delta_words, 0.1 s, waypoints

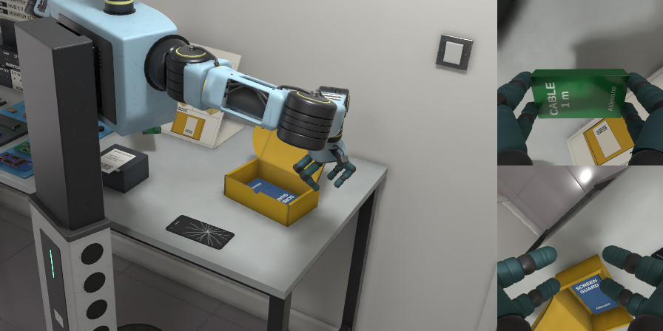R 215 821 1346, 0 100 0, -94 0 -34, 39, tips 19 -28 112, 19 27 112, -19 27 112, -19 -28 112. L -257 886 1797, -1 100 0, -22 0 98, 92, tips 19 53 131, 19 -55 132, -19 -54 132, -19 54 132. Base. Camera 986, 2 50 87, 100 -5 0

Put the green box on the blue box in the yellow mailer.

R right 0 tipaway 0 open 1t500499501i500500499m500500500r500501499 L right 74 up 4 near 55 ccw 9 close 15t500479501i500533499m500533499r500468500 B500501500
